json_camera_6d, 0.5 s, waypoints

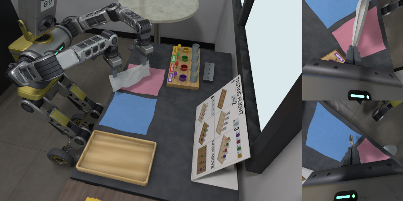R -189 -134 1096, -1 68 73, -57 -61 55, 2. L -41 -208 1169, -2 69 73, -57 -60 56, 2. Base. Camera 1665, 1 -68 -73
{"right": {"position": [-0.189, -0.134, 1.096], "rotation": [-0.819, 0.414, -0.398, -0.574, -0.606, 0.550], "gripper": 0.002}, "left": {"position": [-0.041, -0.208, 1.169], "rotation": [-0.821, 0.405, -0.404, -0.571, -0.604, 0.556], "gripper": 0.002}, "base": [0.000, 0.000, 0.000]}

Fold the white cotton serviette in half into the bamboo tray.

{"right": {"position": [-0.189, -0.135, 1.096], "rotation": [-0.819, 0.413, -0.399, -0.574, -0.606, 0.551], "gripper": 0.002}, "left": {"position": [-0.041, -0.210, 1.169], "rotation": [-0.821, 0.405, -0.402, -0.571, -0.603, 0.557], "gripper": 0.001}, "base": [0.000, 0.000, -0.308]}
